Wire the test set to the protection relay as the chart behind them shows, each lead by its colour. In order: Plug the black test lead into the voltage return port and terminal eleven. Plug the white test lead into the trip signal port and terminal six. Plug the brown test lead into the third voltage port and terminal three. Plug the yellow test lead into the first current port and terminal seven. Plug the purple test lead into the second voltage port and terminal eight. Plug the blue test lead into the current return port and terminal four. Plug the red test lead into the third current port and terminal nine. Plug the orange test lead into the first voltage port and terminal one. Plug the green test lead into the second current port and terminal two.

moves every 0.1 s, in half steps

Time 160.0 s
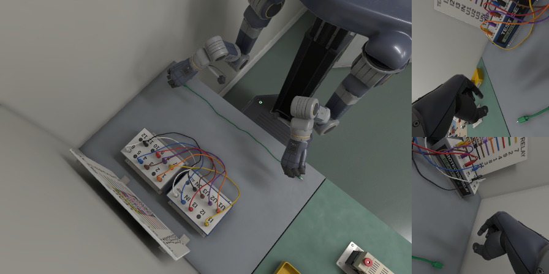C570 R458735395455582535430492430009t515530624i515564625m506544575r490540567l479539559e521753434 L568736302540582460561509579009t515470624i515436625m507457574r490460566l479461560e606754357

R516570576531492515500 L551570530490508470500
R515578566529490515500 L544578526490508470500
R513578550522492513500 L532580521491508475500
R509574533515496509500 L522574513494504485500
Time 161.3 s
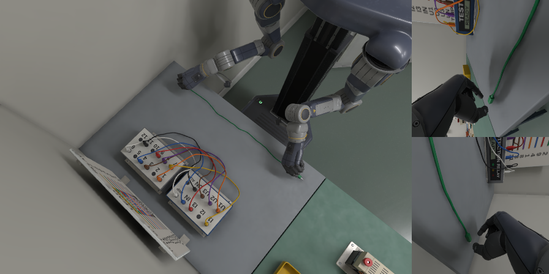C570 R461762410444568547435500424009t515530624i515564625m506544575r490540567l479539559e561754451 L578762307553568450568500573009t515470624i515436625m507457574r490460566l479461560e633756381

R504526499500498500500 L499524502
R502522501 L500520500
R501516502 L502516499
R501510502 L502510501
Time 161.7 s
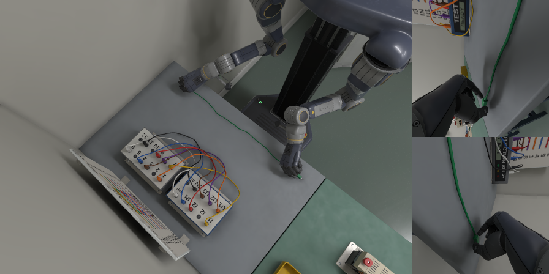C570 R462767410444568547436500423009t515530624i515564625m506544575r490540567l479539559e564754452 L577767307552568449570500572009t515470624i515436625m507457574r490460566l479461560e635755383

R502506501 L502506501
L501504502
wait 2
Rt501500500i500499500 Li500501500
Rt501504500i500496500 Lt501496500i500504500
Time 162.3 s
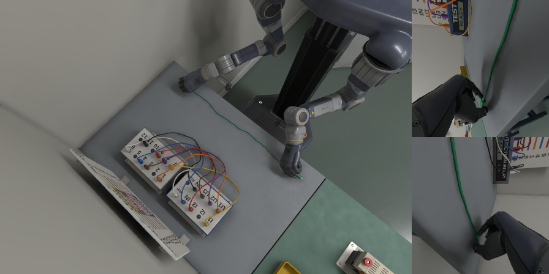C570 R462768410444568547436500423009t514530624i515564625m506544575r490540567l479539559e564753452 L577768307553568449570500572009t514470624i515436625m507457574r490460566l479461560e635755383

Rt501505500i501495500 Lt501495500
Ri501495500 Lt501495500i501505500
Rt501505500i501494500 Lt501495500i501506500
Rt500505500i501494500 Lt501495500i501506500
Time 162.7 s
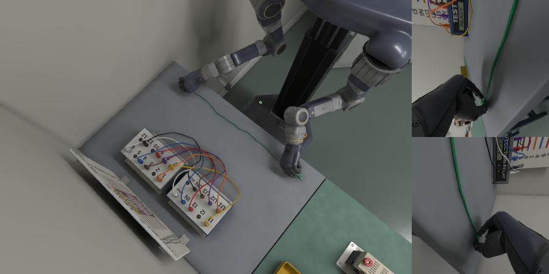C570 R462768410443568547436500423003t515535625i515561626m506544575r490540567l479539559e564753452 L577768307552568449570500572003t515466625i515438626m507456574r490460566l479461560e635755383

Rt500505500i501493500 Lt500495500i501507500
R501502502t501507498i502491497m500500499r500500499 Lt500498499i501505498
Rt502520491i504478490m500500497r500500497l500500498 Lt502486495i503517494m500500499r500499499l500499499
Rt504531484i506468482 L502502501502500499500t503474488i505528486m500500497r500500497l501500497
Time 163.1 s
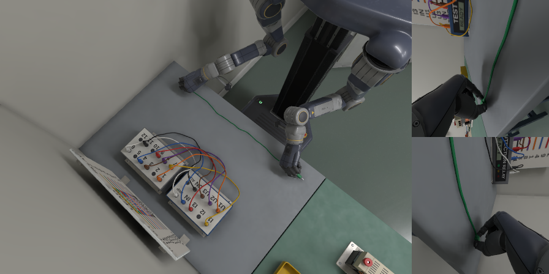C570 R462768410443568546436499423000t515537625i516558626m506544574r490540566l479539559e564754452 L577768307552568449570501572000t515464625i516441626m507456574r490460566l479461560e635755383

Rt504533483i507466481m500500497r500500497l500500497 Lt504466483i507535481
Rt505533483m500500497r500500497 Lm500500497r500500497l501500497
Rm500500497r500500497l501500498 Lt505468484m500500497r500500497l501500497
R502498501m500500497r500500497l501501498 L503500503m500500497r500500497
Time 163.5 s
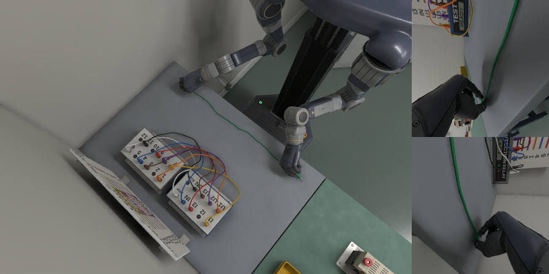C570 R462768410443568546436499423000t515538624i516558626m506544570r490540562l479540556e564754452 L577768307552568449570500572000t514462624i516442626m507456570r490460562l479461556e635755383

R502480501m500500497r500500497l500501498 L501480504m500500497r500500497l500500498
R503456497498500501500t504529486i506469484m500500497l500500498 L499456502501500502500m500500497r500500497l500500498
R503430489485500506500t503522491i504476489m500500497r500501497l500500498 L491432498496500509500t505474488i505528486m500500497l500500498
R504414482474500511500t503515495i503483494m500500497l500501498 L482416496492500519500t504482493i503521491m500500497r500499497l500499498
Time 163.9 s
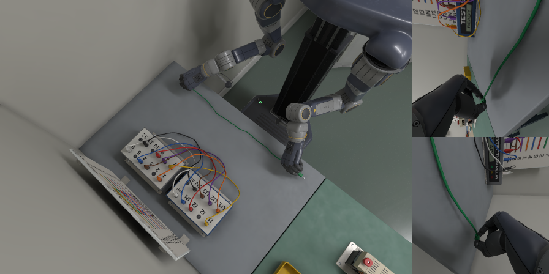C570 R462759408442569543436495423000t515538624i517558626m507544566r491540559l479540553e562754451 L576759307550569448570503572000t514462624i516442626m507456566r491460559l479461553e632756380

R504414474468502512500m500500497r499501498l500501498 L476414496492498523500t504486495i503518494m500500497
R502420467466502513500r499501498 L469420494492498523500l500499499
R498430459467502509500m500501498l500501499 L464428489494498526500m500499498r499499499l500499499
R497438455466504505500 L461436485497498528500
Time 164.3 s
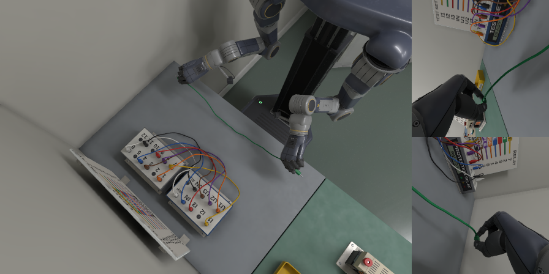C570 R462741400437573526437471428000t515536624i517558626m507545563r490542556l478541551e555756449 L569741305537575445567520572000t516463624i518442626m507456563r490459557l479460552e622757371

R495442450465506501500r500502499 L456442481501496529500
R494446444465506499500 L451446478504496530500t502484494i501517493r500498499l500499500
R491452440464506497500 L448452476506496530500
R490458438465506495500 L446458477508496531500
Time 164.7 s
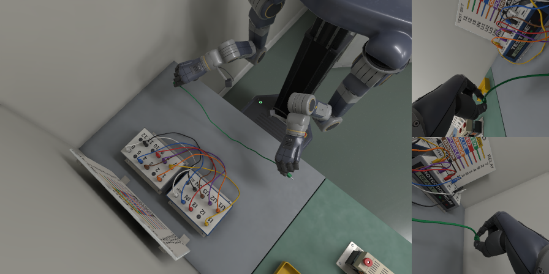C570 R460730387438578509433454442000t515536624i517558626m507545562r490543556l478542551e539757443 L557730300521583448559532574000t516463624i517442626m507455563r490458556l478458551e608755360

R487462435466506490500t504517494e414488463 L443462473510496530500
R486466431468506488500 L440466470512496530500
R484470430469506485500 L438470467514494531500
R483472426469506483500 L435474465516494531500
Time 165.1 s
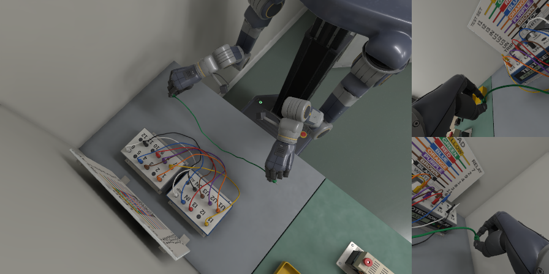C570 R457723371446584492426448458000t515536624i517558626m507545562r490543556l478542551e521753434 L543723293503590457547537580000t515463624i517442626m507455563r490457556l478458551e596750350

R480476423470506481500 L435476463518496528500t503482493i502519492
R477478421472506478500t504518493i501482492 L434478461520498528500t503479491i503522490
R477482421473504476500t505522491i503478490 L431484458522498527500t504475490i505525489
R475486422474500474500t505525489i504476489 L431488456524498527500t504472487i505528486
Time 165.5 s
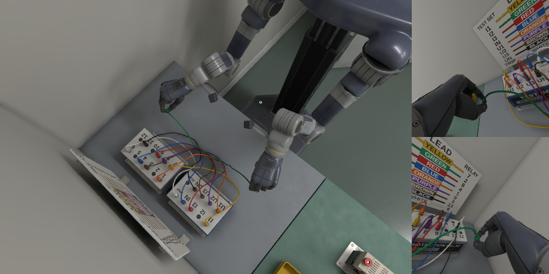C570 R452719352460588475416454472000t516536624i516557626m507545562r490543556l478542551e509746421 L526719285485595471538532587000t515463624i519442626m507455563r490457556l478458551e585742343

R473488422476500473500t504529487i505473487 L433490456524500527500t505469485i503531483
R472492423476500473500t504531485i506470485 L433492456524500527500t506466483i506533482
R472496425477500475500t504534483i507467482 L437496457524500527500
R471498429477500475500 L439500456524500527500t507466483
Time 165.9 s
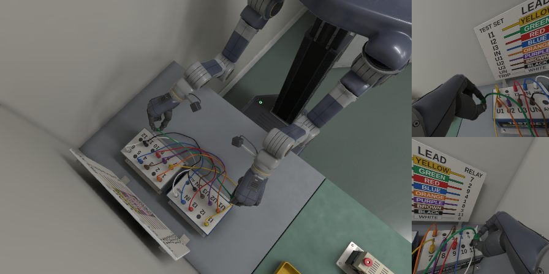C570 R446717334479589460407468479000t517537624i516557626m507545562r490543556l478542551e504737410 L510717275466593490532522592000t514463624i516443626m507455563r490457556l478458551e577733338

R470500433476498473500 L443504455524500527500
R470504440476498473500 L447506456524500527500
R469508446477500475500 L452508459524500527500
R468508450477502475500 L459510461521498525500
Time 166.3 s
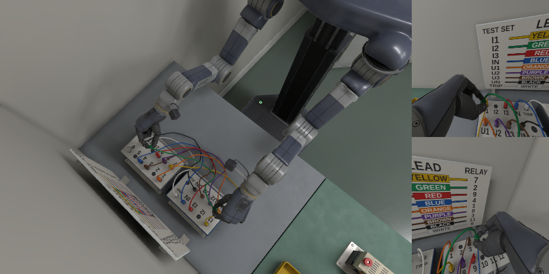C570 R440718319498583445403485482000t517537624i516557626m507545562r490543556l478542551e501730403 L496718266448585507529510595000t515463624i516443626m507455563r490457556l478458551e572726334

R473508460477500477500 L466512465521498524500
R478508471480500480500 L474510472518500520500
R483508482486500487500 L484508477512500515500
R486506487492500492500t503531485i506470484 L490508484506498509500t506469485i506530484
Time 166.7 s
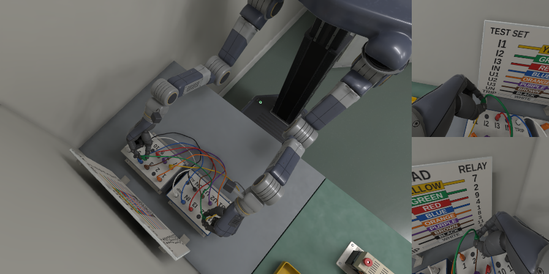C570 R435720311510574434401498483000t517537624i516557626m507545562r490543556l478542551e499726400 L489720260436574518528501596000t515463624i516443626m507455563r490457556l478458551e571721331

R492504494t502523490i504477490l500500499 L494504493503500503500t505477490i504523490m500500499l500500499
Rt501516494i503484494m500500499 L500500500501500502500t505484494i503516494r500499499
Lt504484494
hold
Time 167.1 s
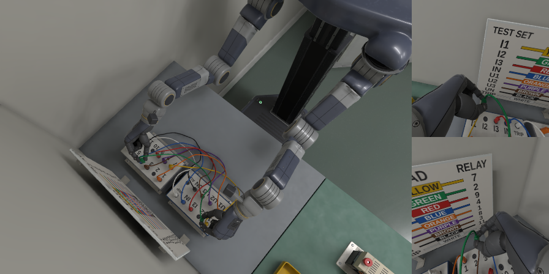C570 R434720310511573432401500484000t516537624i517558626m507545562r490543555l478542550e499725400 L488721259434573519527500596000t516463624i517442626m507455562r490457555l478458550e571721331

Rm500500501l500500501 Lm500500501
R504502499 L501502502
R510516489t503515495i502485494 L492514508t503485495i502515494r500500501l501500501
R513530478500502500500 L482528517
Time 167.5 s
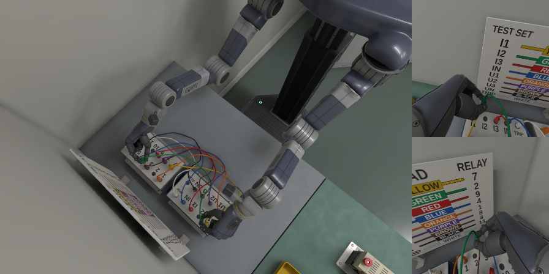C570 R434722309511573433401500484000t516537624i517558626m507545563r490543556l478542551e499726400 L487722259434573519527500596000t516463624i517442626m507455563r490456555l478458550e571721331

R512542476t502514495 L482540517
R513548480i502486495 L487546514t503486495i501514495
R510544489 L492544510
R505534497 L496534507
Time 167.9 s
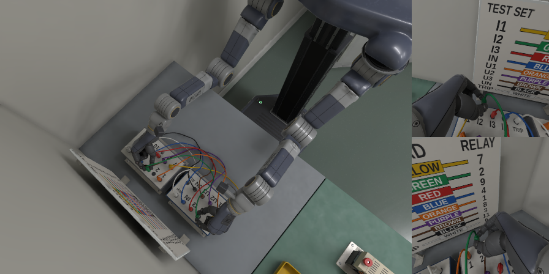C570 R436732304511573433401500484000t516536624i517558626m507545563r490543556l478542551e502728399 L484732262434573519527500596000t517464624i516442626m507455563r490456556l478458551e572725334

R504528499e498506509 L499528504
R504524501 L502524501
R501514504 L502514501t501486495i502513495
Rt500513496
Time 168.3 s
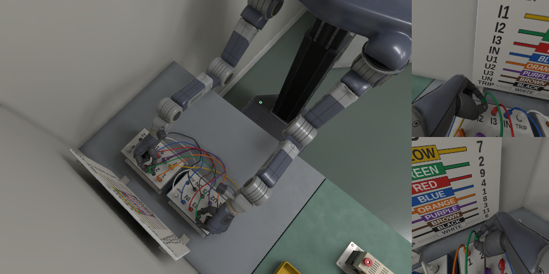C570 R437737304510573432401500484000t516536624i517558626m507545563r490543556l478542551e503730401 L483737262434573519527500596000t517464624i516442626m507455563r490456556l478458551e572727335

hold
hold
hold
hold
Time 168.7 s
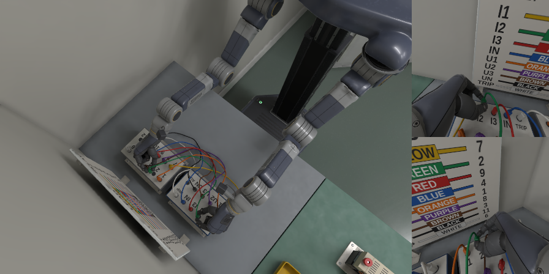C570 R437737304510573432401500485000t514536624i517558626m507545563r490543556l478542551e503730401 L483737262434573519527500596000t517463624i516442626m507455563r490456556l478458551e572727335

L502496501t500487496
hold
R502498501
hold
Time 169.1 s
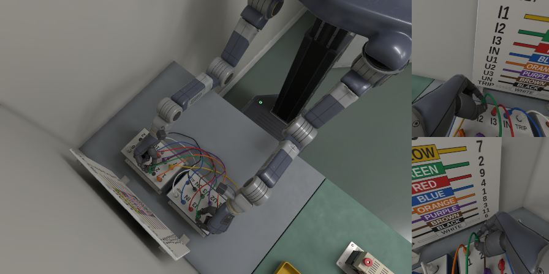C570 R437737304510573432401500485000t514536624i517558626m507545563r490543556l478542551e503730401 L483737262434573519527500596000t516464624i516442626m507455563r490456556l478458551e572727335

hold
R506502498508506500500 L499502502497500490500
R509504496518514499500 L495504503494498483500
R511504493521518501500 L495504503493498479500
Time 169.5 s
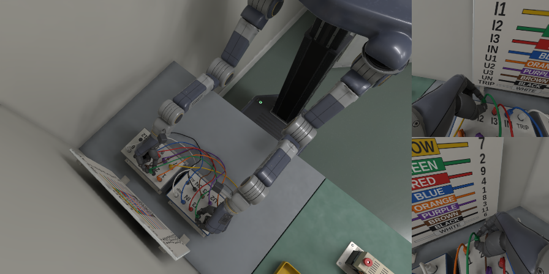C570 R437738303507577437401501490000t514536624i517558626m507545563r490543556l478542551e503728399 L483738262439577517527500596000t516464624i516442626m507455563r490456556l478458551e571725335

R511504493519516503500 L495504503495500481500
R508504498511510503500 L497504503497500488500
R502504501 L501506502
R501506504 L503506503
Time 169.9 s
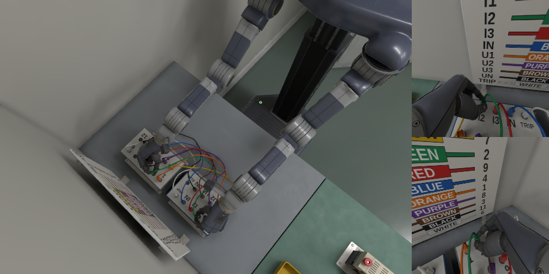C570 R438740303501583444400500498000t514536624i517558626m507545563r490543556l478542551e503726396 L482740262447583515527500596000t516464624i516442626m507455563r490456556l478458551e570722334

R502506501 L503506503
R501508504 L504508501
R501510504 L506510500i502514495
R499510504 L507510502
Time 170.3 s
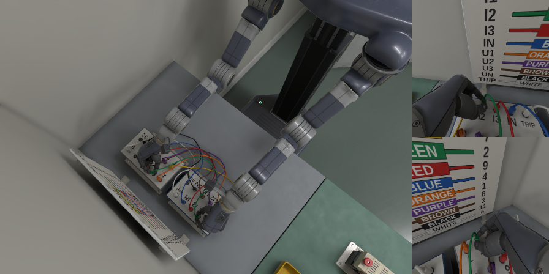C570 R438741303501583444400500498000t514536624i517558626m507545563r490543556l478542551e504726396 L482741262446583514527500596000t516464624i516442626m507455562r490456556l478458551e570723334

R499512504t503516494i502483493 L507510502t501484494i503517494
Rt503519493i502480492 Lt501481493i503520492
R501508502501500498500t503522491i503478490 Lt501478492i504522491
Rt503524490i504476489 Lt502476490i505525489
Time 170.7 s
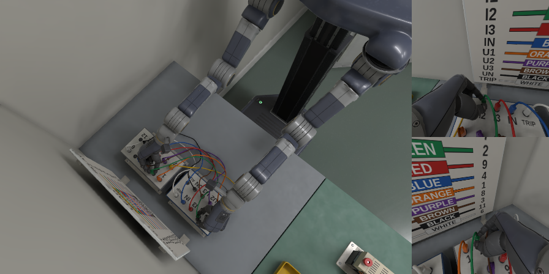C570 R438742303501583444400499498000t514536624i516557626m507545562r490543556l478542551e504726396 L483741263446583514527501596000t516463624i516442626m507455562r490456556l478458551e571724334

Rt504527488i505473487 Lt503473488i506527487
Rt504528487i505472486 Lt503472487i506528486
R499506504
R497508505 L502508499
